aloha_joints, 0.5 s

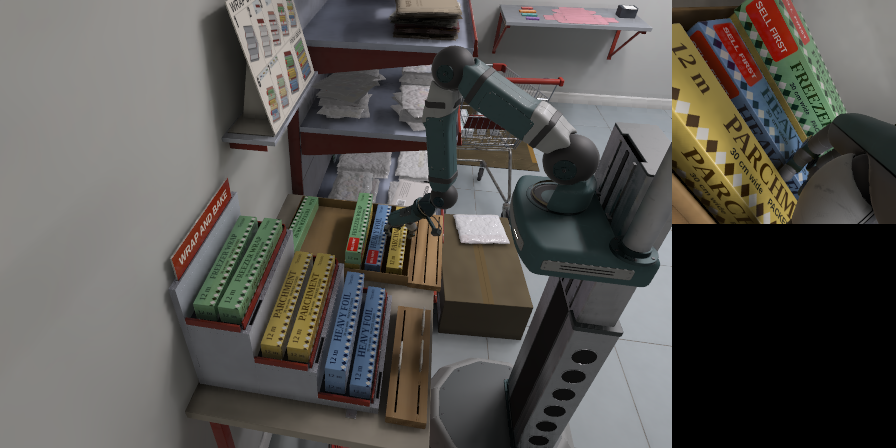R joints 23 58 133 -52 -29, 427 -163 905, 0 -32 -95, 100 -1 0, 33, tips 15 14 124, 15 80 125, 6 44 74. Torso joints 829. Base. Camera 407 986 1845, 15 -77 -62, -98 -19 -1
[0.410, 1.009, 2.325, -0.908, -0.515, 0.34, 0.015, 0.014, 0.124, 0.015, 0.080, 0.125, 0.006, 0.044, 0.074, 0.829, 0.000, 0.000, 0.000]

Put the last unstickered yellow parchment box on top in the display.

[0.413, 1.037, 2.315, -0.927, -0.517, 0.34, 0.016, 0.014, 0.124, 0.015, 0.080, 0.125, 0.006, 0.044, 0.075, 0.829, 0.000, 0.000, 0.000]
